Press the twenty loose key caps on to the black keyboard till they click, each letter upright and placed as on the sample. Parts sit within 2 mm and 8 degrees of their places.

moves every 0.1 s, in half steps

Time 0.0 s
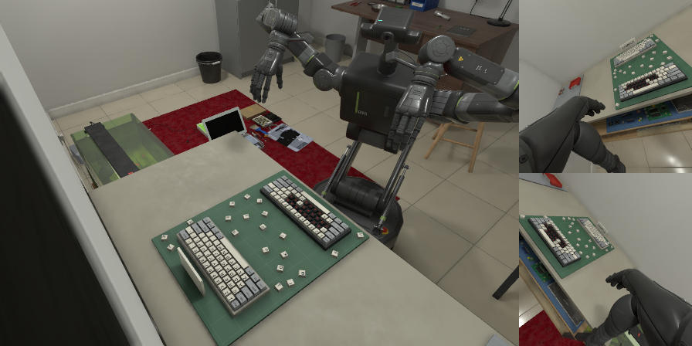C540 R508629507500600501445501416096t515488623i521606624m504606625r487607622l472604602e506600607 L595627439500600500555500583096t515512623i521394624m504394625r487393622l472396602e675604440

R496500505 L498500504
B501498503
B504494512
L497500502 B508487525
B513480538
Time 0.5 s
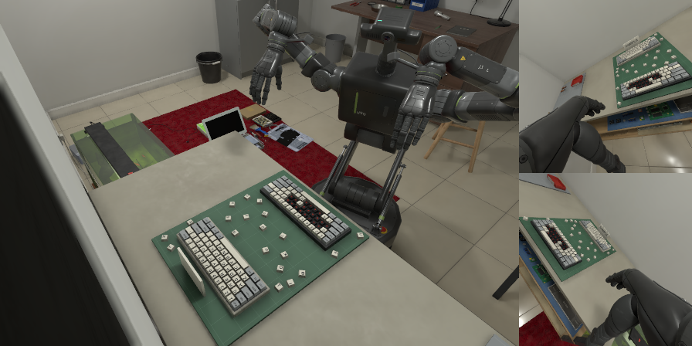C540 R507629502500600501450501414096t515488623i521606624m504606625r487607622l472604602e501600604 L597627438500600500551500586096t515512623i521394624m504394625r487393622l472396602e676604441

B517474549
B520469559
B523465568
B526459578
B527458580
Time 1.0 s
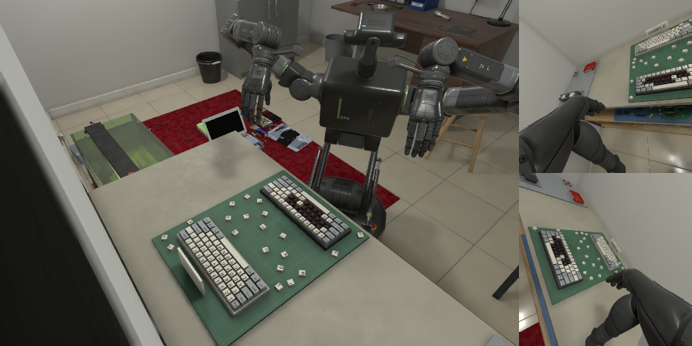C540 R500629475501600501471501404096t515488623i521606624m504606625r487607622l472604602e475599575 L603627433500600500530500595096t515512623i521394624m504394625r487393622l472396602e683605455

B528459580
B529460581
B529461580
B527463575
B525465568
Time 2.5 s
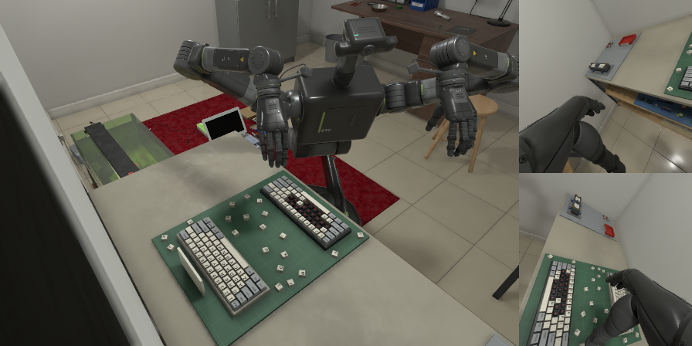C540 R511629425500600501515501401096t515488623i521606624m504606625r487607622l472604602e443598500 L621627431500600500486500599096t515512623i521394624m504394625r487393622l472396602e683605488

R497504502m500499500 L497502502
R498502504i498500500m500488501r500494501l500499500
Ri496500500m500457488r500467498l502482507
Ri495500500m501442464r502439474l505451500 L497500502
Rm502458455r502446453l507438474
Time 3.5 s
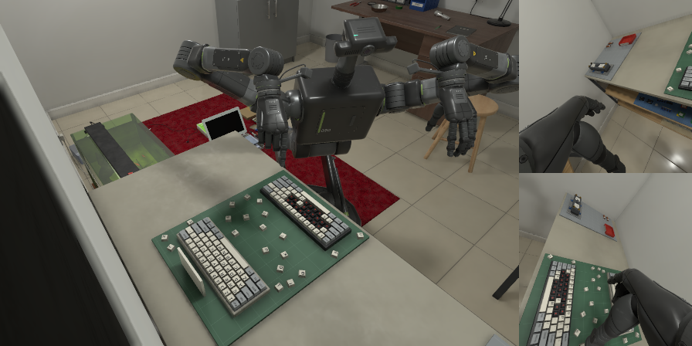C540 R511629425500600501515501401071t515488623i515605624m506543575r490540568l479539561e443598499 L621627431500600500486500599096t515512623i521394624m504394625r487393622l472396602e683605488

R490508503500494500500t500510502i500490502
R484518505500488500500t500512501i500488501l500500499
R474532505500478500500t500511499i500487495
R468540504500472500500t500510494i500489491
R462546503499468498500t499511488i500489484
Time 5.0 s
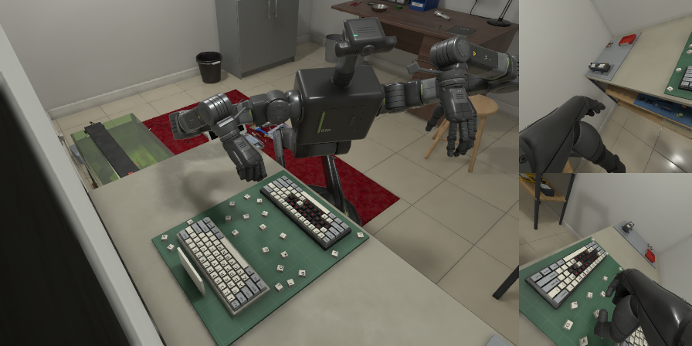C540 R491657426500600500576500435013t517526607i518564608m507544574r490540566l479539559e431652493 L621627431500600500486500599096t515512623i521394624m504394625r487393622l472396602e683606488

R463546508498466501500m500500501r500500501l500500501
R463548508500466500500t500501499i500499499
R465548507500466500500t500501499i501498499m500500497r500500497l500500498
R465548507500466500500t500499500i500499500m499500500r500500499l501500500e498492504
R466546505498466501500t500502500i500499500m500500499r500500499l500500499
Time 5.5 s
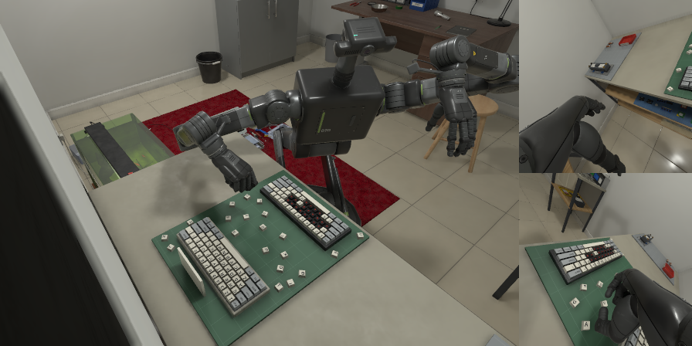C540 R483668427500600500591500458009t518529606i518562607m506543573r490540565l479539559e433664493 L621627431500600500486500599096t515512623i521394624m504394625r487393622l472396602e683606488

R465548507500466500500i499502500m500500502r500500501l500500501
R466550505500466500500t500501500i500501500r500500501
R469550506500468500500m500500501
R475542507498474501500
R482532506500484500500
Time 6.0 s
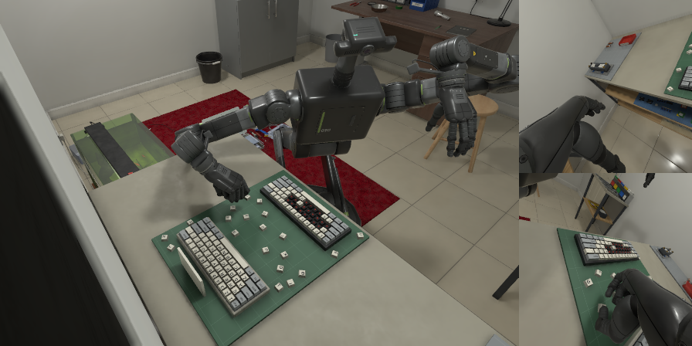C540 R476678427500600500598500482008t518530606i518563607m506543574r490540566l479539559e433668495 L621627431500600500486500599096t515512623i521394624m504394625r487393622l472396602e683606488

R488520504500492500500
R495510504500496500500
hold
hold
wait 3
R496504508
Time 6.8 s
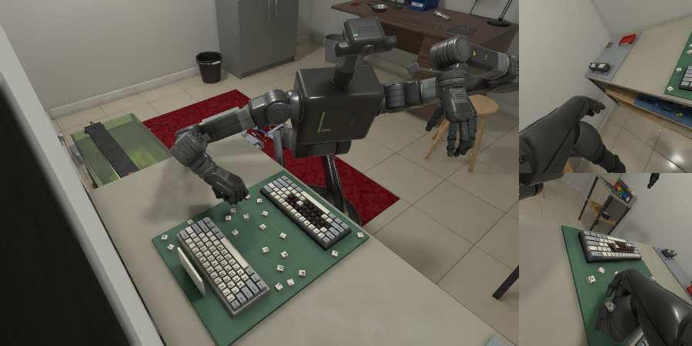C540 R476680427500600500599500484008t518530606i518563607m506543574r490540566l479539559e434669495 L621627431500600500486500599096t515512623i521394624m504394625r487393622l472396602e683605488

hold
hold
hold
R500502497500496500500
R503500490500490500500
R505500484500486500500
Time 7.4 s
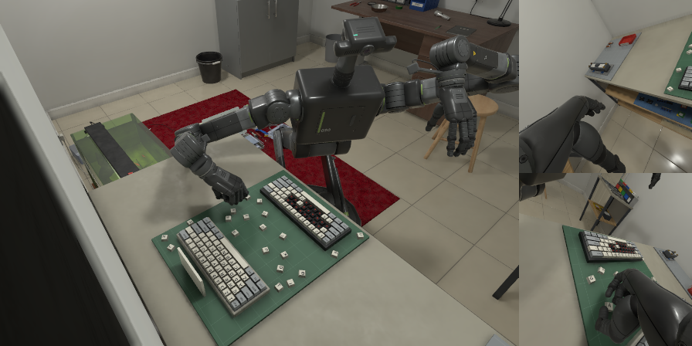C540 R476680426500600500599500487008t518530606i518563607m506543574r490540566l479539559e433667494 L621627431500600500486500599096t515512623i521394624m504394625r487393622l472396602e683605488

R504502482500486500500e491438472
R501504482500486500500e499456463
R499506486500488500500e502468466
R498504491499492498500e506484468
R497506500499496498500e510506470
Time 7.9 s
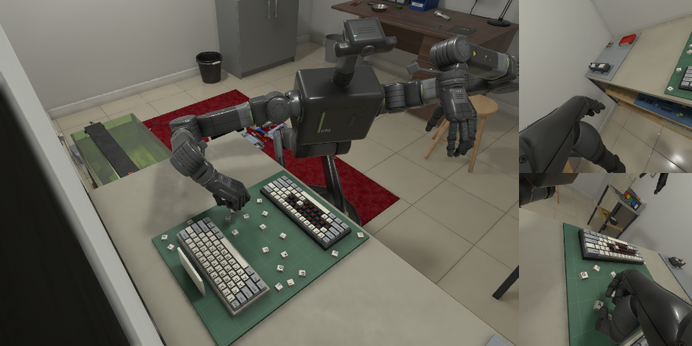C540 R477680420500600501600500497008t518530606i518563607m506543574r490540566l479539559e432656489 L621627431500600500486500599096t515512623i521394624m504394625r487393622l472396602e683606488

hold
hold
hold
hold
R496520511500496500500
R497534510500490500500
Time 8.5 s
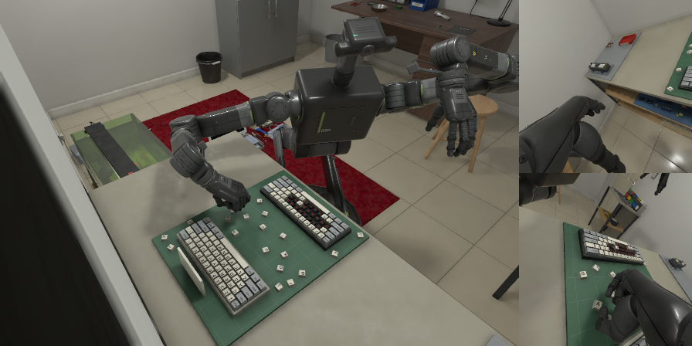C540 R478680420500600500600500499008t518530606i518563607m506543574r490540566l479539559e432656489 L621627431500600500486500599096t515512623i521394624m504394625r487393622l472396602e683606488

R497538510
R496532508t500503500i500498500
R494522509t500505500i500496500
R494512509499500498500i500495500
Ri500495500
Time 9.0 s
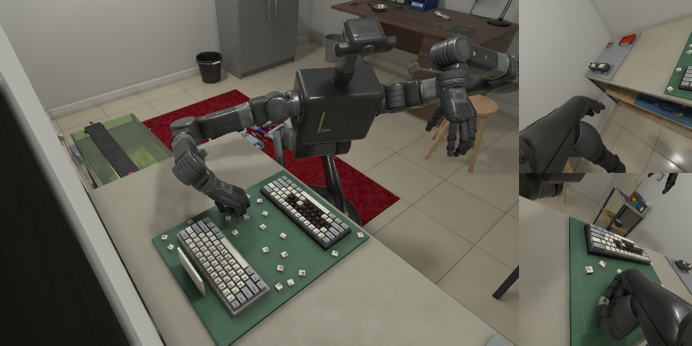C540 R478686420500600500600500503004t517534606i518561608m506543574r490540566l479539559e432658489 L621627431500600500486500599096t515512623i521394624m504394625r487393622l472396602e683606488

R496506508t500498500i500499500
Rt500500498i500498498m500500498r500500498l500500499
R496504508500502500500m500500497r500500497l500500497
R505486506500512500500t500503499i500498499m500500497
R517466502500524500500m500500497r500500497l501501498
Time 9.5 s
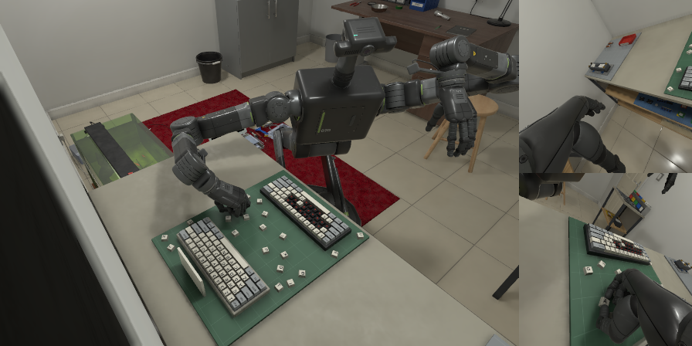C540 R478685420500600500600500501004t517533606i518560607m506543571r490540563l478539557e432657489 L621627431500600500486500599096t515512623i521394624m504394625r487393622l472396602e683606488

R539458498500548500500m500500497r500501498l501501498
R557466492500570500500e501498494
R570480490500586500500r500501499l500500499e499486498
R576492487499592498500e503494485
R579498485497594500500
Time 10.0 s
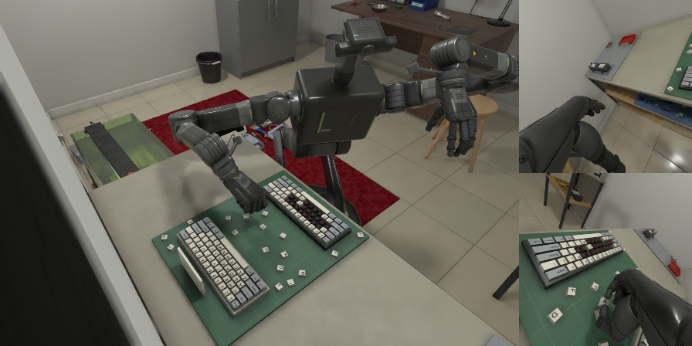C540 R493677415499600502585502448004t517533606i518560608m506543568r490541561l479540555e431650491 L621627431500600500486500599096t515512623i521394624m504394625r487393622l472396602e683605488

R581502481496592498500
R586502477496592498500
R585502476498594497500
R584500479499594498500
R581498478499592498500e625534340
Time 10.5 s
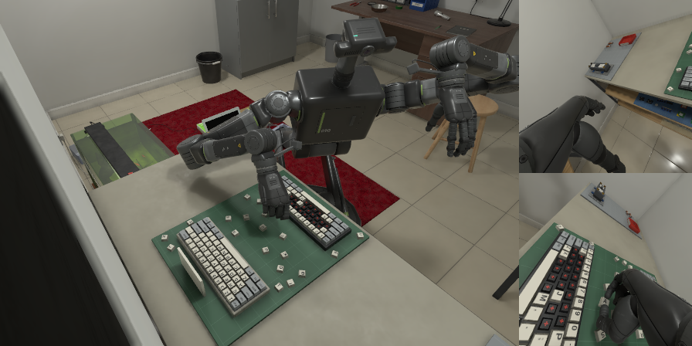C540 R514677410500600501526501404004t517533606i518560608m506543568r490541561l479540555e443667468 L621627431500600500486500599096t515512623i521394624m504394625r487393622l472396602e683606488

R574498482497584500500e617494360
R561500484498572501500e602462387
R555500486500564500500e584428406
R556502488502562499500e580390417
R555502486500564500500e583368427
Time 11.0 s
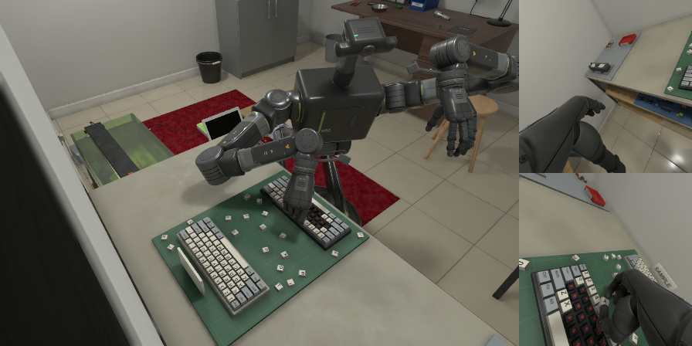C540 R530677405500600500467501406004t517533606i518560608m506543568r490541561l479540555e463656444 L621627431500600500486500599096t515512623i521394624m504394625r487393622l472396602e683605488

R553502484500566500500e596368437
R556506485500568500500e612384445
R556506485499566498500e622406455
R544506489497552500500e604436468
R525506493497532500500e575466480
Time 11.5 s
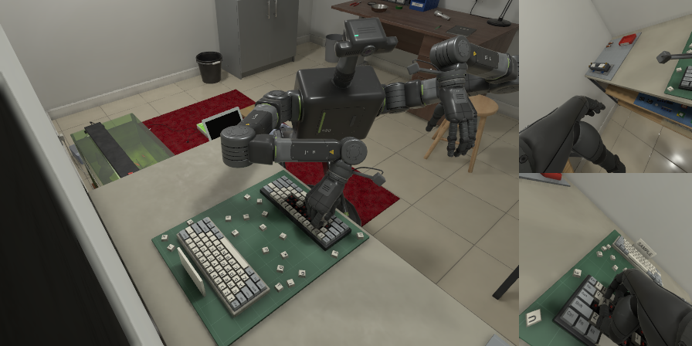C540 R544678401500600500425500434004t517533606i518560608m506543568r490541561l479540555e483630433 L621627431500600500486500599096t515512623i521394624m504394625r487393622l472396602e683605488

R509504498500514500500
hold
hold
hold
R498502504499500498500
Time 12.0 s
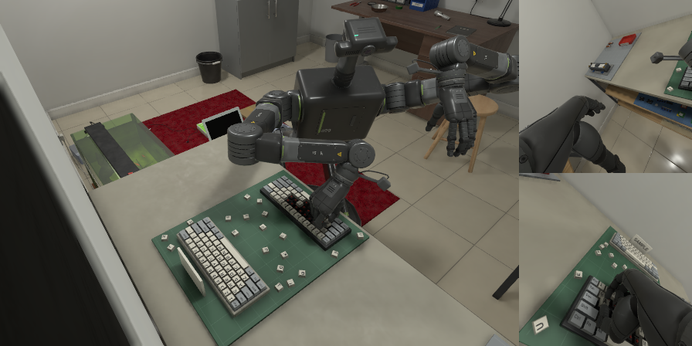C540 R545678401500600500421499439004t517533606i518560608m506543568r490541561l479540555e486629433 L621627431500600500486500599096t515512623i521394624m504394625r487393622l472396602e683605488

R501506504499504498500e525496493
R502510506498506497500e524490495
R501512504e526488495
R498512504e524492495
R497510502e522490496
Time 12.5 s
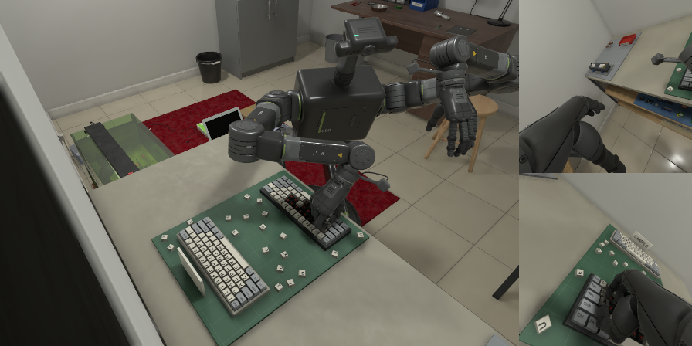C540 R546680401501600498419500441004t517533606i518560608m506543568r490541561l479540555e486627433 L621627431500600500486500599096t515512623i521394624m504394625r487393622l472396602e683605488

Re525486496
R498502501
Rt501502499
Rt500501500i500499500
Rt500499500i500501500
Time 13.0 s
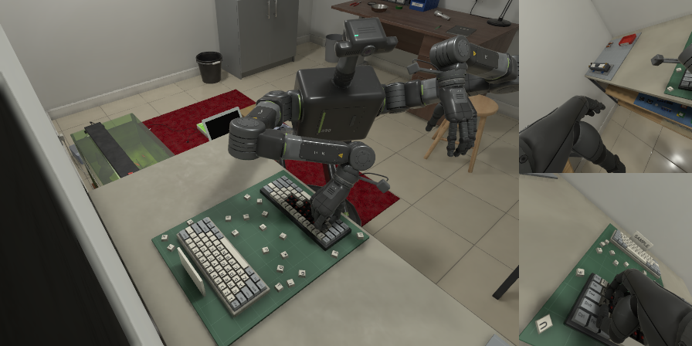C540 R546680401501600498419500441004t518533606i518560608m506543568r490541561l479540555e487625433 L621627431500600500486500599096t515512623i521394624m504394625r487393622l472396602e683605488

R495498504t500498500i500502500
R495494504501500502500e525488496
R495494504t500499500m500500502r500500502l500500502e525488496
Rm500500504e525488496
Rt500501500m500500504
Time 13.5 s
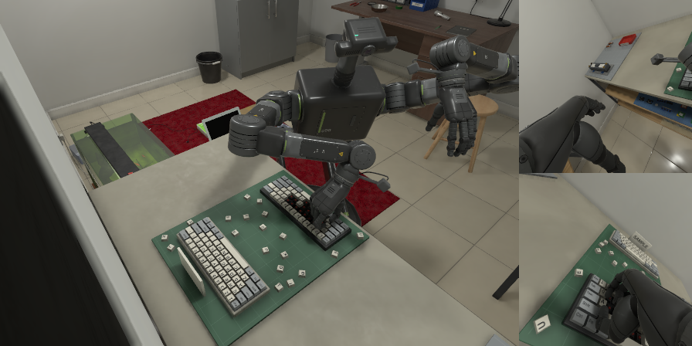C540 R546679402500600499419500441006t518531606i518562608m506543571r490541563l479540557e487623434 L621627432500600500486500599096t515512623i521394624m504394625r487393622l472396602e683605488

Rm500500503r499500502l500500502
Rm500500502
R498500504t500505500i500495500r500499503l500499502
R496498505502500499500
R495500504i501495500e523488497
R495504504i501495500e526484498
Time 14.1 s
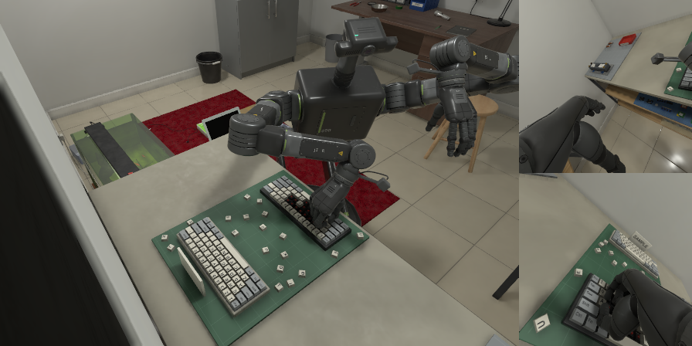C540 R545679402501600500419500441000t518536606i518557608m506543574r490540566l478539559e487621434 L621627431500600500486500599096t515512623i521394624m504394625r487393622l472396602e683605488

R497512502t500501500i501495500e528486497
R497522502t500501500i500495500e530498493
R497522502t500502500e525498493
R498520504t500503500
Rt500504500
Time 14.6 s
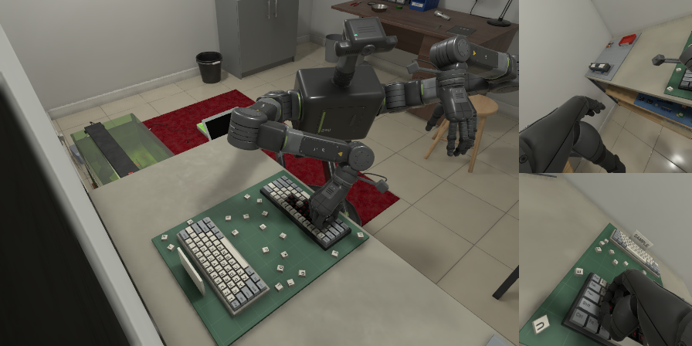C540 R545681402501600499419500441000t517538606i519552607m506543574r490540566l478539559e487618435 L621627432500600500486500599096t515512623i521394624m504394625r487393622l472396602e683605488

hold
Rt500504501
R498514504t500497501i499506501
R498502504t500490501i498513501e528488497
R496488501503498500500t500486502i498515501e527472502
R490480490501490502500t501485503i498515502e515472506
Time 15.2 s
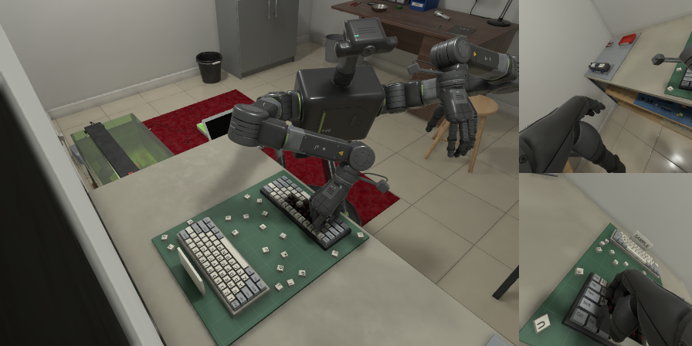C540 R545680401501600500420501441009t517530607i518565607m506543574r490540566l478539559e488616436 L621627431500600500486500599096t515512623i521394624m504394625r487393622l472396602e683605488

R479484476500476500500t500495500i499505501e495488506
R460492447500452497500t500501499i500498500e458506511
R442498421505432496500t500504499i501496500e431526515
R429500400505416496500e417544523
R426504396505412496500i500498500e423548524
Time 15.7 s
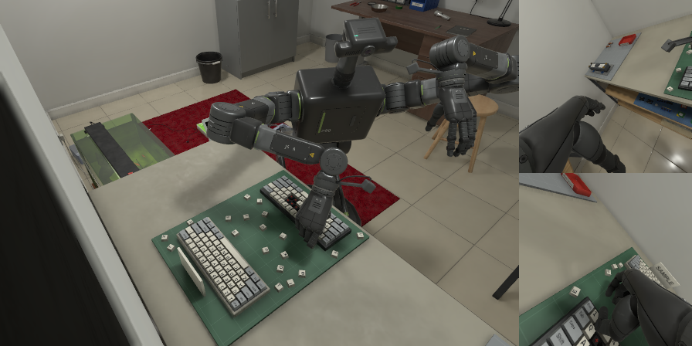C540 R534678385502600504456504410009t518530606i518565608m506543574r490540566l478539559e473618441 L621627431500600500486500599096t515512623i521394624m504394625r487393622l472396602e683605488

R427502397503412498500e446540518
R428502399503412498500
R436504406503418498500
R439510413502426499500
R456510435502444499500
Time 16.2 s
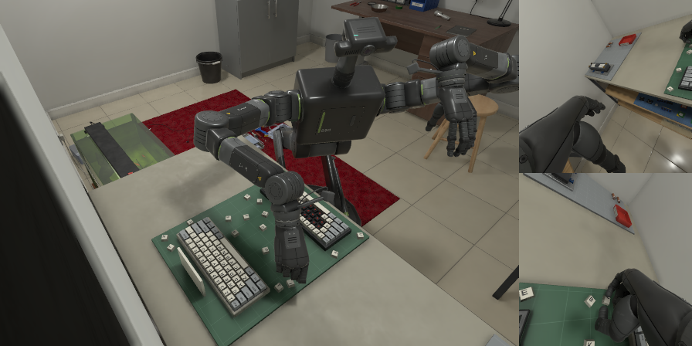C540 R519679363498600508521508403008t518530606i518564608m506543574r490540566l478539559e461627446 L621627431500600500486500599096t515512623i521394624m504394625r487393622l472396602e683605488

R469510459500464500500
R487506482500484500500
hold
hold
hold
R498518504
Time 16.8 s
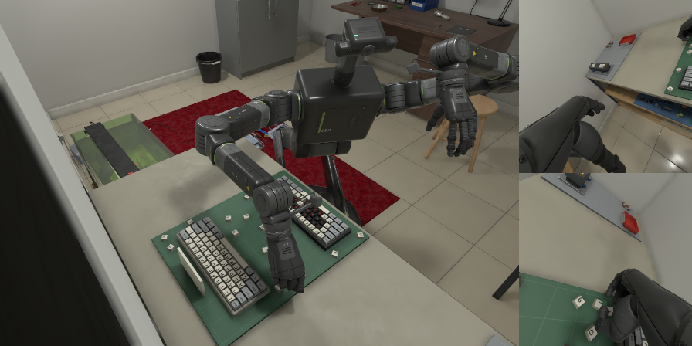C540 R517679359497600508531509405008t518530606i518564608m506543574r490540566l478539559e462630445 L621627432500600500486500599096t515512623i521394624m504394625r487393622l472396602e683605488

R500532503
R500538503
R500528503t500501500i501497500
R498518504t500503500i501495500
R497510502t500503500i501495500
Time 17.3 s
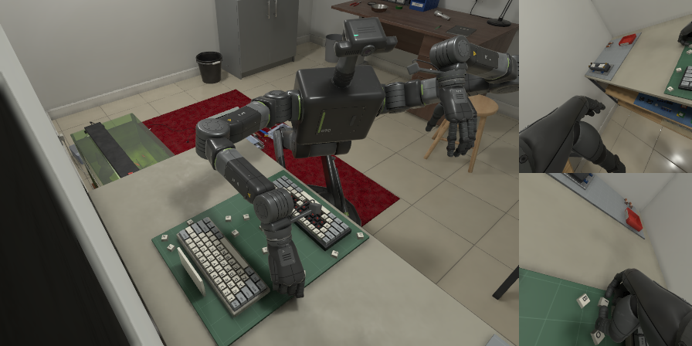C540 R517686359497600508531509405006t518531606i518561608m506543574r490540566l478539559e462633444 L621627431500600500486500599096t515512623i521394624m504394625r487393622l472396602e683605488

Rt500504500i500495500
Rt500502500i500497500
Rt500501498i500498498m500500499r500500499
R498500507500498500500m500500497r500500497l501501498e520494487
R499484518e514486492
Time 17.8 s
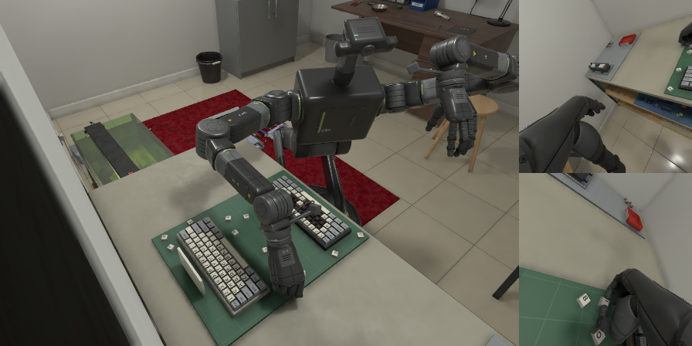C540 R517686359497600509532509406004t518532606i518559608m506543573r490540565l478539559e462633444 L621627431500600500486500599096t515512623i521394624m504394625r487393622l472396602e683605488

R501464537499494498500t500501499m500500497r500500497l501500497e501480502
R503454570499490498500m500500497r500500497l500500498e480478520
R505460602500486500500
R506474624500482500500
R507488628500482500500
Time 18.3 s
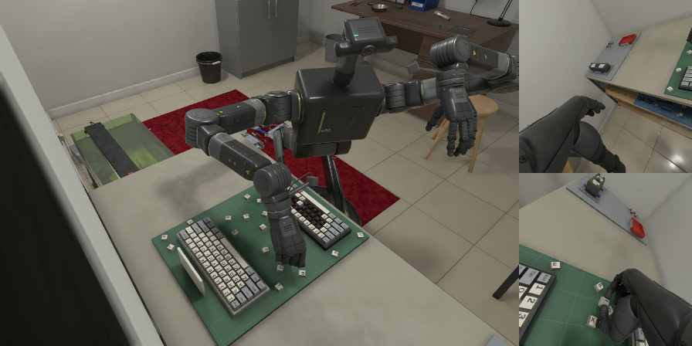C540 R519677376497600507540508409004t518532606i518560608m507543569r490540561l479540556e452629454 L621627432500600500486500599096t515512623i521394624m504394625r487393622l472396602e683605488

R506498631502482499500
R508500632503482500500e466500541
R508504632503480500500
R508502630502480499500
R506508621502482499500
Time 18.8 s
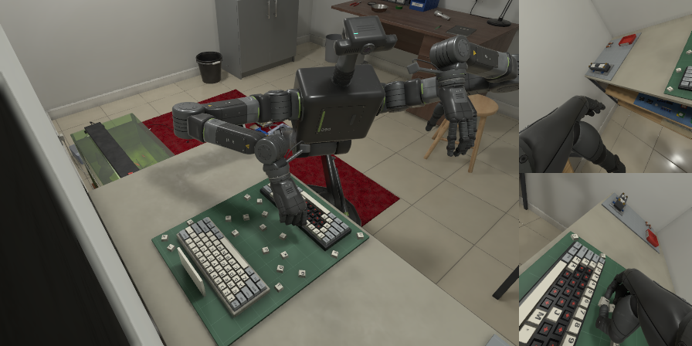C540 R521677407496600506553508416004t518532606i518560608m507543568r490540561l479540556e441632468 L621627432500600500486500599096t515512623i521394624m504394625r487393622l472396602e683605488

R504510605502484499500
R503510576503488500500
R502508549
R500504523
hold
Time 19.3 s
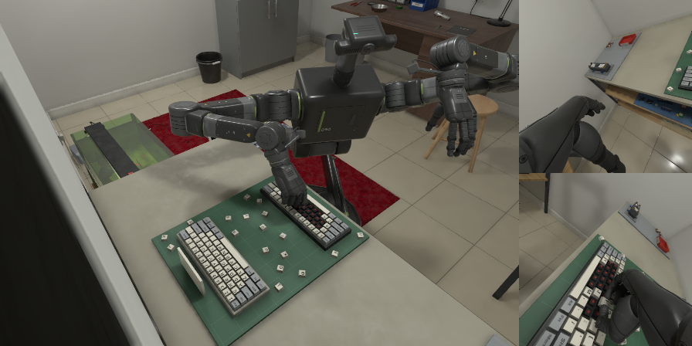C540 R523678424495600507560508420004t518532606i518560608m507543568r490540561l479540556e436635475 L621627431500600500486500599096t515512623i521394624m504394625r487393622l472396602e683605488

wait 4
R496502501
hold
hold
hold
R496508498502498496500
R495512496504496495500
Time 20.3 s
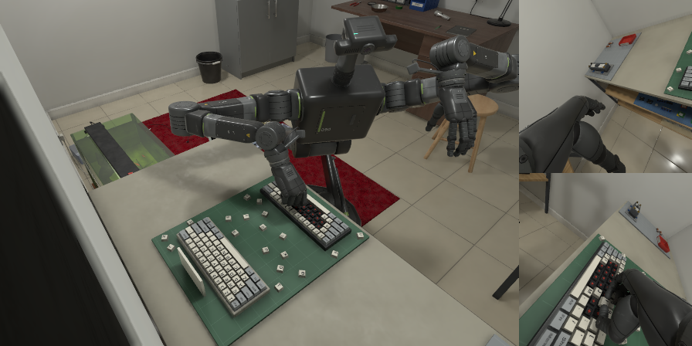C540 R523678424495600507560509421004t518532606i518560608m507543568r490540561l479540556e436635476 L621627431500600500486500599096t515512623i521394624m504394625r487393622l472396602e683605488

R495514496
hold
R497504502
Rt499500500r500501500l500500499
Rt499500500i500499500l500500499
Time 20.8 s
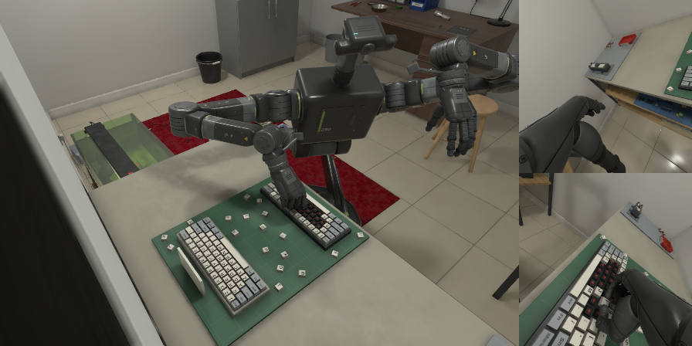C540 R522680423497600509562509422004t518532606i518560608m507543568r490540561l479540555e436636476 L621627431500600500486500599096t515512623i521394624m504394625r487393622l472396602e683605488

Rt500499500i500501500r500499500l500500501
R497498502496500498500r500499500l500500501
R497494502490500497500i500502500m500500501
R494494502486500495500i500502500m500500503r500500502l500500502
R494496502486500495500t500503500i500497500m500500506r500500505l501499504
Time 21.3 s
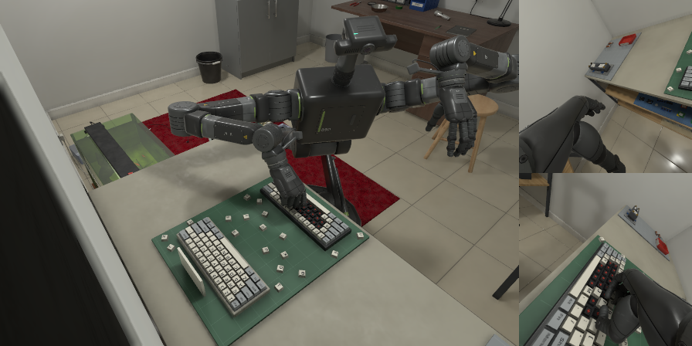C540 R522679423498600504562504421006t518531606i518561608m507543570r490540562l478540556e435636478 L621627431500600500486500599096t515512623i521394624m504394625r487393622l472396602e683605488

R494502502491500494500t500505500i500495500
hold
R497508500t500503500i501495500
R497510500t500502500i501495500
R497518502i501495500
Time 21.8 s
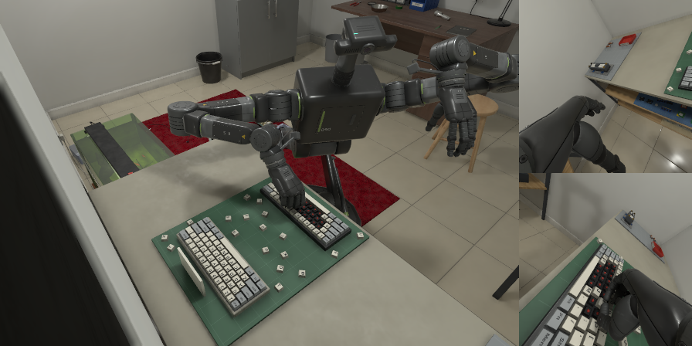C540 R522680423501600500562499421000t518537606i519554608m507543574r490540566l479539560e434638480 L621627431500600500486500599096t515512623i521394624m504394625r487393622l472396602e683605488

R497524502t500502500
R495522504t500503500
R495520504501500502500t500503501
Rt500503501
Rt500503501
